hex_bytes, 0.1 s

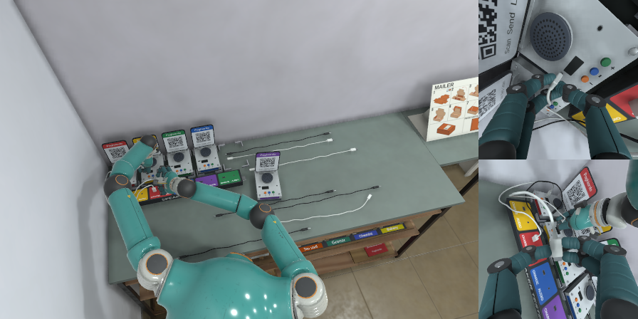R -355 1202 791, -62 55 56, 11 -64 76, 12, tips 0 -17 129, 12 12 131, -12 12 130. L -479 1319 919, -35 94 8, 65 30 -70, 0, tips 0 3 143, 12 -11 147, -12 1 143. Base. Camera 1388, -1 80 59, 100 1 0

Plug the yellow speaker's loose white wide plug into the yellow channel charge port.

800800800800800800FFF800800800800800800800800800806809814800800800FEF800800800800800800800800800800800800
